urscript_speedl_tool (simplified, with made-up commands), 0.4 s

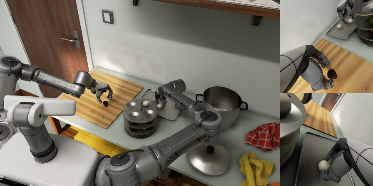R 120 917 982, 0 100 0, -56 0 83, 20, tips 14 24 135, 16 73 136, 7 47 80, -11 43 71. L -221 881 993, 0 100 0, -72 0 -69, 46, tips 13 -20 134, 26 -81 136, 7 -82 135, -11 -43 72. Base. Camera 1768, 0 64 77, 100 1 0

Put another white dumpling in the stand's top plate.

right: speedl(in_tool([0.001, 0.000, -0.008, 0.00, 0.00, 0.00]), a=5)
right: rq_move(248)
right: set_thumb([0.003, 0.015, -0.003])
right: set_index([0.003, -0.013, -0.004])
right: set_middle([0.000, -0.001, -0.003])
right: set_ring([0.000, 0.000, -0.004])
left: speedl(in_tool([0.000, 0.000, 0.000, 0.00, 0.00, 0.00]), a=5)
left: rq_move(142)
left: set_thumb([0.000, 0.000, 0.000])
left: set_index([0.000, 0.000, 0.000])
left: set_middle([0.000, 0.000, 0.000])
left: set_ring([0.000, 0.000, 0.000])
set_base([0.000, 0.000, 0.000])
